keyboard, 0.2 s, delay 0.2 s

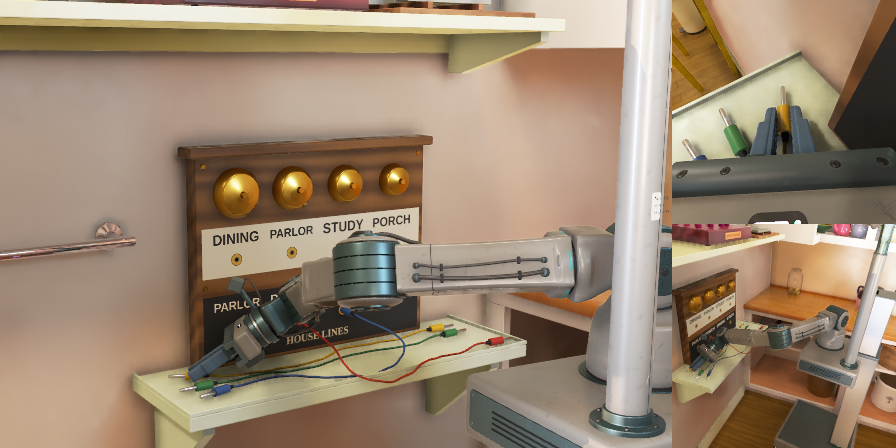R -239 536 1592, -82 56 -8, -10 1 100, 13. Base. Camera 551, 0 17 99, 100 0 0

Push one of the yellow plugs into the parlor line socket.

> d13 r26 s2 e7 x13
